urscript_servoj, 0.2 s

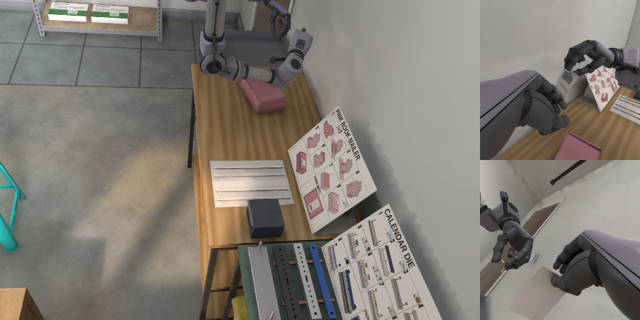R joints -6 -3 82 -75 61 68, 446 -25 1177, 47 74 -47, 25 40 88, 10, tips 15 35 124, 22 59 125, 5 60 125, -11 40 66, -27 38 60. L joints -3 13 95 -111 71 145, 400 88 1139, -19 -57 -80, -80 56 -21, 11, tips 15 -34 124, 22 -60 125, 5 -60 125, -11 -40 66, -27 -38 60. Torso joints 747. Base. Camera -293 -1367 2039, 27 62 -73, 96 -26 14
servoj([-0.1071, -0.0576, 1.4280, -1.3015, 1.0686, 1.1889]) # right
rq_move(229) # right
set_thumb([0.015, 0.035, 0.124]) # right
set_index([0.022, 0.059, 0.125]) # right
set_middle([0.005, 0.060, 0.125]) # right
set_ring([-0.011, 0.040, 0.066]) # right
set_little([-0.027, 0.038, 0.060]) # right
servoj([-0.0454, 0.2270, 1.6495, -1.9330, 1.2399, 2.5336]) # left
rq_move(225) # left
set_thumb([0.015, -0.034, 0.124]) # left
set_index([0.022, -0.060, 0.125]) # left
set_middle([0.005, -0.060, 0.125]) # left
set_ring([-0.011, -0.040, 0.066]) # left
set_little([-0.027, -0.038, 0.060]) # left
set_torso([0.747])
set_base([0.000, 0.000, 0.0000])

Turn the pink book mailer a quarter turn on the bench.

servoj([-0.1084, -0.0605, 1.4279, -1.3026, 1.0680, 1.1869]) # right
rq_move(227) # right
set_index([0.021, 0.060, 0.125]) # right
set_ring([-0.012, 0.040, 0.065]) # right
servoj([-0.0469, 0.2305, 1.6506, -1.9298, 1.2387, 2.5337]) # left
rq_move(224) # left
set_thumb([0.015, -0.033, 0.124]) # left
set_middle([0.005, -0.061, 0.125]) # left
set_ring([-0.011, -0.040, 0.067]) # left
set_little([-0.027, -0.038, 0.059]) # left
set_base([-0.009, 0.033, -0.0657])
